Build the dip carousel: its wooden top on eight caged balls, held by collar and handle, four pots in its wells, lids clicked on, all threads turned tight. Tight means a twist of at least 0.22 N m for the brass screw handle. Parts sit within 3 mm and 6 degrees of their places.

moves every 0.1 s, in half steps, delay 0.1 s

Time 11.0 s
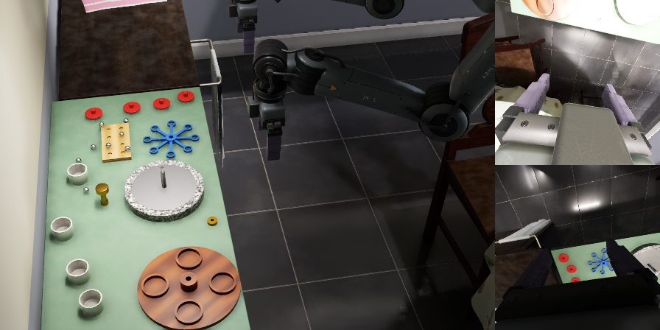C542 R497768671500600500517500401094e585721651 L510756549500600500483500599094e597718529

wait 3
Re500500508
hold
R500498500500500500460e500498510 L504502500
R500490500500500500460e498498510 L518518503502502504500
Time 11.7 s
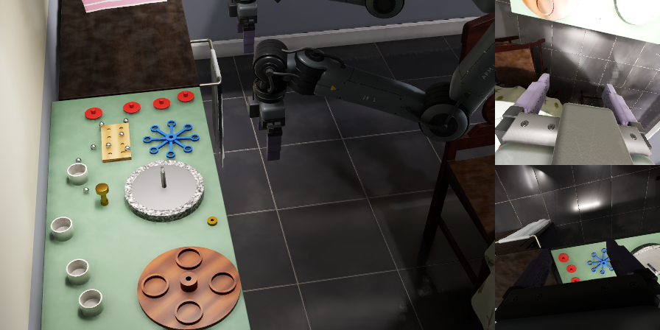C542 R497768671500600500517500401094e585721652 L510756549500600500483500599094e597718529

R500484500500500500460 L538538507504504508500
R502480500 L564556513506504512500
R502480500500500500468 L579562517509506516500
R502488500 L593558522511506516500
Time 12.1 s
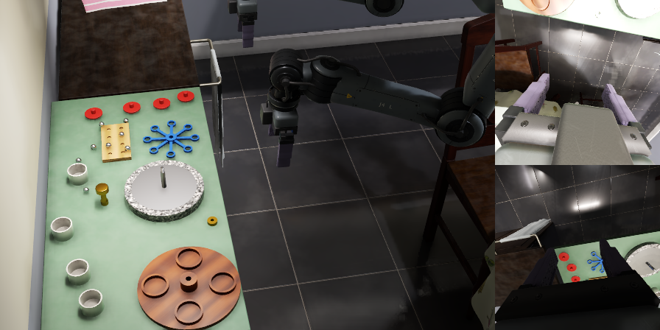C542 R497765671500600500517500401066e585721653 L518764551494600503485497599094e608722528

L597550524509506516500
L601540528509506516500
L605528530511504514500
L605516530513504515500
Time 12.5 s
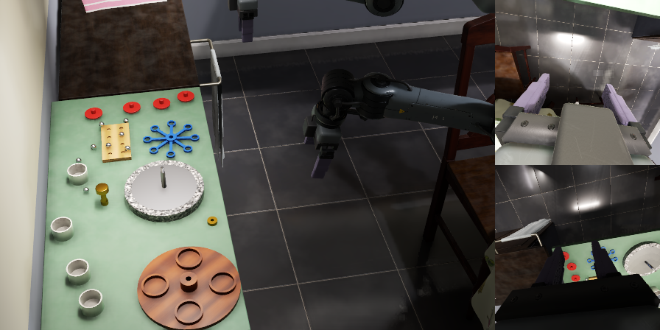C542 R497763671500600500517500401048e585721654 L540775556482598511491487599094e637724528

L605508530514504513500
L607500532514504511500
L607492534516504511500
L607484534516502511500
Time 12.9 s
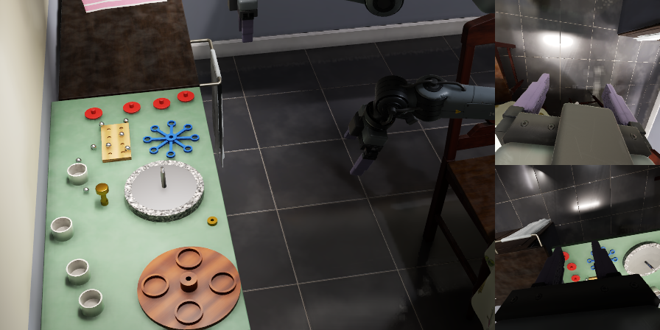C542 R497764671500600500517500401048e585720653 L566776564472593523497475597094e673712532

L601480536514500509500
L583484527512500504500
L561490520508502502500
L532494511504502500500
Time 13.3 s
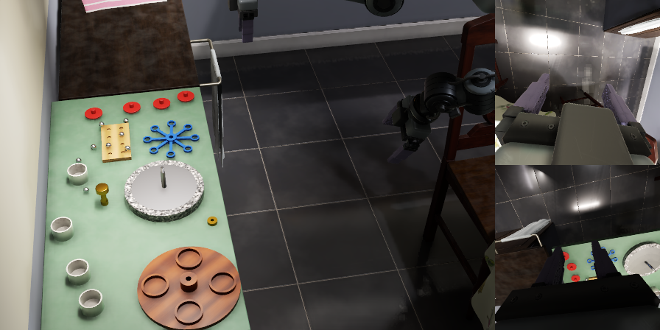C542 R497764671500600500517500401048e585720653 L585773570467589531498466594094e688700532

L510498504
hold
hold
hold
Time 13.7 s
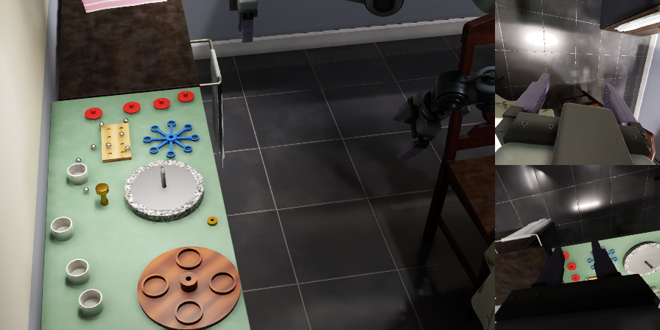C542 R497764671500600500517500401048e585721654 L589772572467588533499465594094e691697531

B500499505
B501497513
B502496522
B503494531
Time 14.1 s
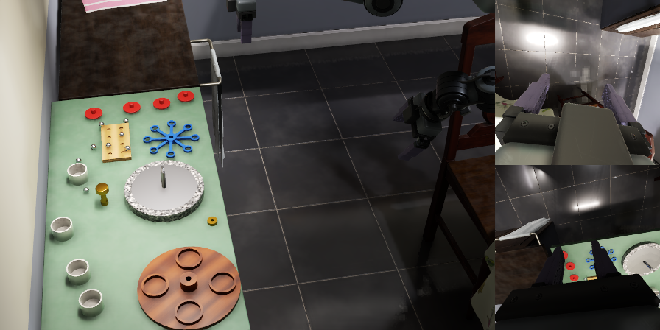C542 R495764669500600500519500402048e583721653 L589772572467589533498465594094e692697533

B503492540
B503491548
B504490555
B505488561
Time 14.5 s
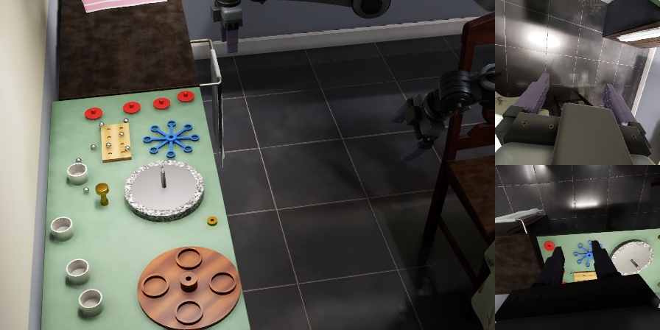C542 R484764656500600500530500405048e574720650 L589772570463589529486465593094e696697544

B506487567
B506486571
B506486575
L500500500 B506485577
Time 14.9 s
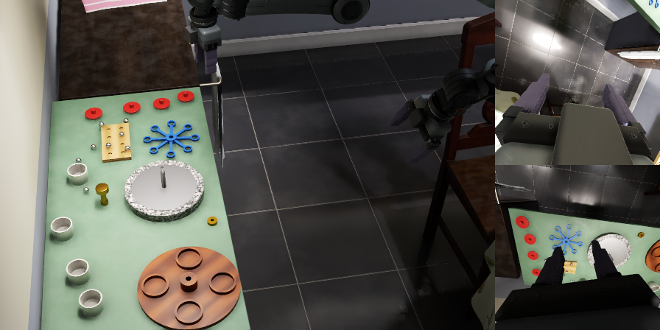C542 R468764626500600500552500414048e554720640 L590772567458589519465465587094e700697569

B506485579
B507485579
B507485578
B506485576
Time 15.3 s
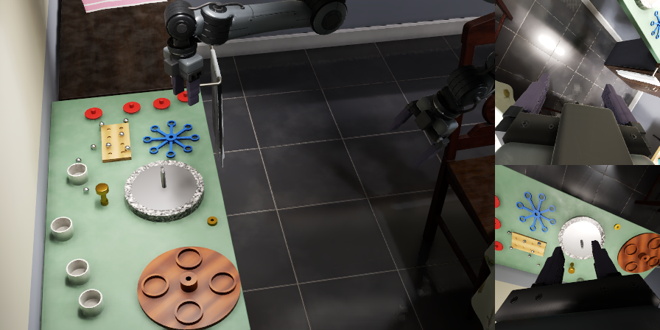C542 R460764596500600500569500427048e542720630 L591772565454589510447465577094e699697587

B506486574
B506487570
B505488564
B504489558
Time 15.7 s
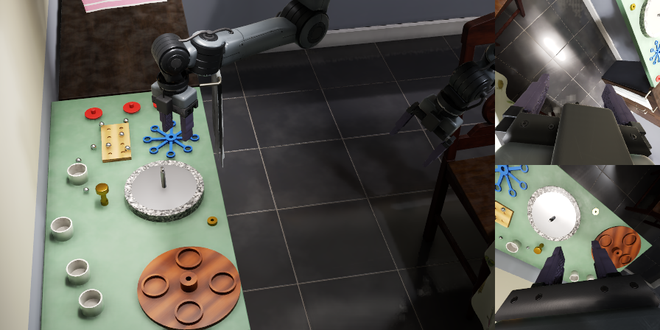C542 R458764562500600500584500445048e530720615 L593772562453589499431465563094e692697609

B504490552
B504491545
B503493537
B502494528
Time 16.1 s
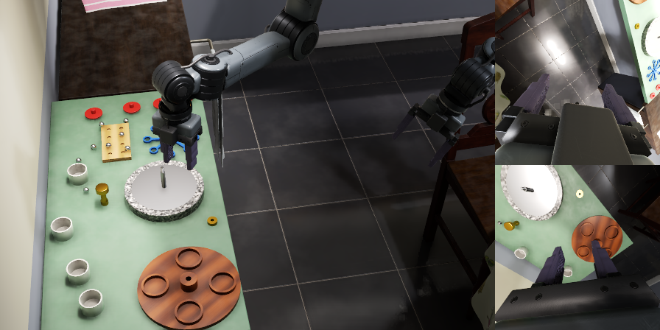C542 R462764537500600500592500461048e524720600 L595772561454588491421465550094e684697625

B501496519
B500498510
hold
hold
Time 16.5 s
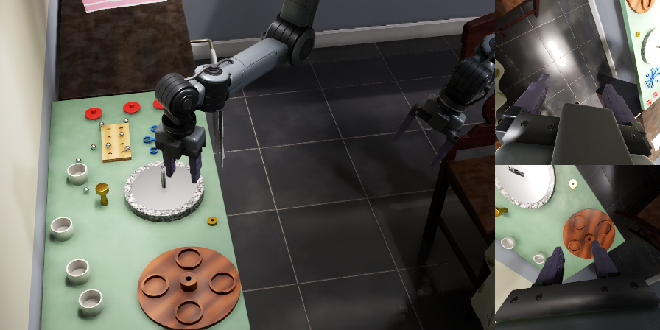C542 R464763530500600500594500466048e523720597 L595772561455589488419465546094e682697628

hold
hold
E498499
E483494
